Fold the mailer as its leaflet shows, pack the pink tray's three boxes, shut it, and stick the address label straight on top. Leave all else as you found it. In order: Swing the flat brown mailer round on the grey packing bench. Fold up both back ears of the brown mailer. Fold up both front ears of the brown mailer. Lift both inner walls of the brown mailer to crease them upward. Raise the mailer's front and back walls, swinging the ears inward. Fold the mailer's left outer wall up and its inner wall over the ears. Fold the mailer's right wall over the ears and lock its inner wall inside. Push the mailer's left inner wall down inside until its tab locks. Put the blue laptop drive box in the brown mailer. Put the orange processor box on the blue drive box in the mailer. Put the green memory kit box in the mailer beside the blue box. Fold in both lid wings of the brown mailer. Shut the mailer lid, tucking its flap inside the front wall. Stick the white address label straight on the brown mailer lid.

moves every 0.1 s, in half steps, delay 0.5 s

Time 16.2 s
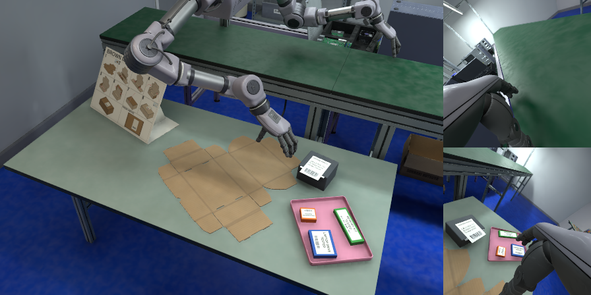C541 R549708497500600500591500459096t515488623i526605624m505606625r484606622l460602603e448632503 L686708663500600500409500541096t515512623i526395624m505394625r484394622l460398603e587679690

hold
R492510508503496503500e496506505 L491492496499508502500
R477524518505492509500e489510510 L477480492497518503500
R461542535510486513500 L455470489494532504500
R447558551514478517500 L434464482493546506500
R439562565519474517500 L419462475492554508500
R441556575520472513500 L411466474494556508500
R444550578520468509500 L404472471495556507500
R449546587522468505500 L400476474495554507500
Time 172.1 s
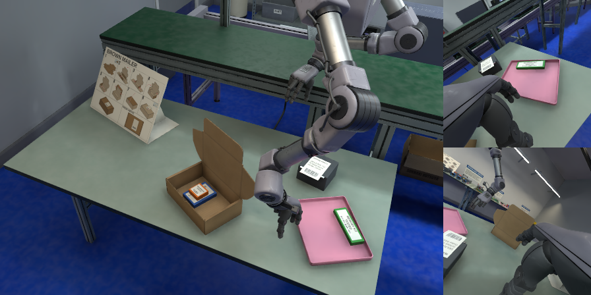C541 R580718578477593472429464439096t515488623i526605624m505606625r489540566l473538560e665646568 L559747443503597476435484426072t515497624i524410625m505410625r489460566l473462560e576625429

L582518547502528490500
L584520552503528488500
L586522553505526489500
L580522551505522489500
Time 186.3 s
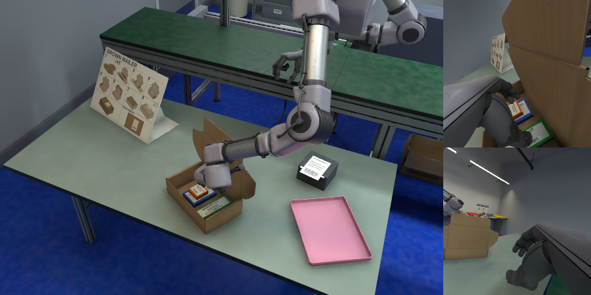C541 R565704594464580452409458497036t515522624i523572626m505572625r489540566l473538560e672647587 L500747489521595523557508418066t515494624i524413625m505412625r489460566l473463559e558647443

B528508561
B530509565
B533510570
B535511576
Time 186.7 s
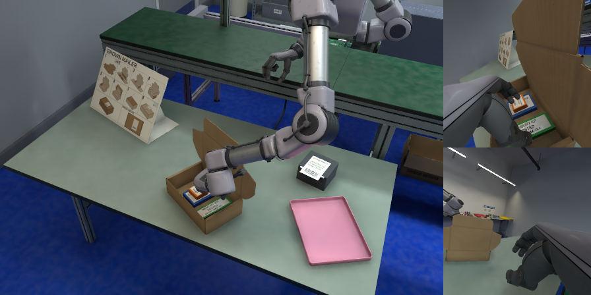C541 R554704592469580449410458488036t515522624i523572626m505572625r489540566l473538560e662647595 L499747481518595525565508424066t515494624i524413625m505412625r489460566l473463559e561647442

B535511578
B536511579
B537511581
B537511580
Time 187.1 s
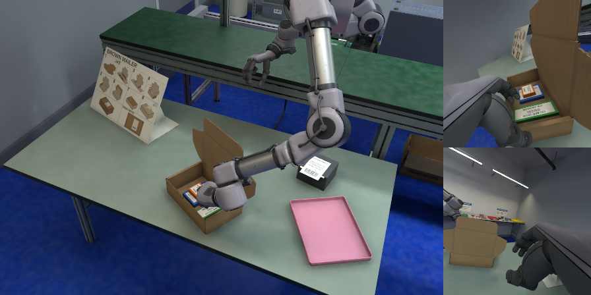C541 R530704584481580444415458468036t515522624i523572626m505572625r489540566l473538560e634647611 L502747464512595529580508440066t515494624i524413625m505412625r489460566l473463559e571647439

B536511579
B536511578
B534511574
B532510569
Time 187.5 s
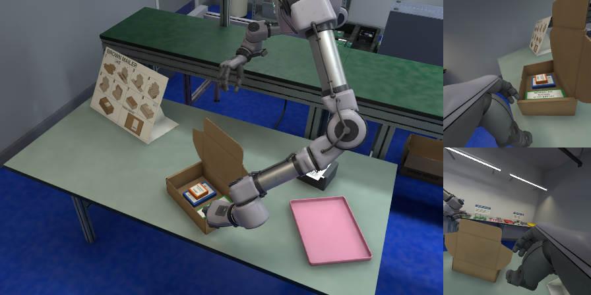C541 R507704570496580441425458449036t515522624i523572626m505572625r489540566l473538560e600647621 L508747446505595531592508462066t515494624i524413625m505412625r489460566l473462559e582647439

B530509565
B528508560
B524507553
R502500501 B521506546
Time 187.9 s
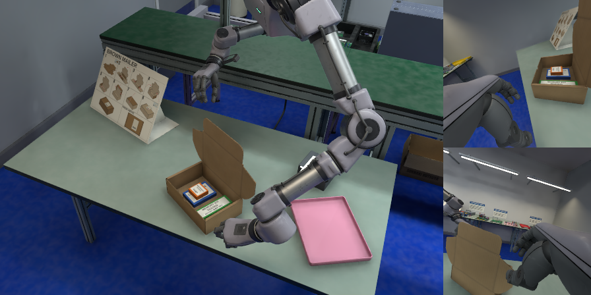C541 R488704550510580441439458432036t515522624i523572626m505572625r489540566l473538560e567647622 L519747430497595531598508485066t515494624i524413625m505412625r489460566l473462559e592647441

B518505539
B514504531
B510502522
B506501513
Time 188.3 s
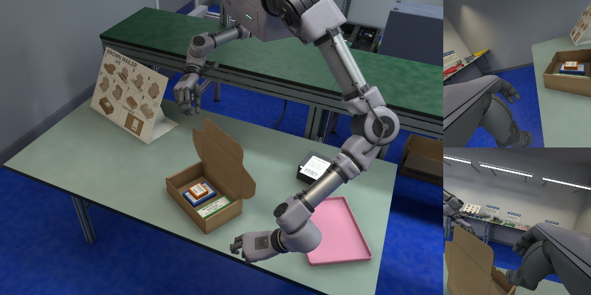C541 R478704534519580444451458423036t515522624i523572626m505572625r489540566l473538560e547647619 L528747421492595530600508501066t515494624i524413625m505412625r489460566l473463559e598647443

hold
hold
hold
L500500500
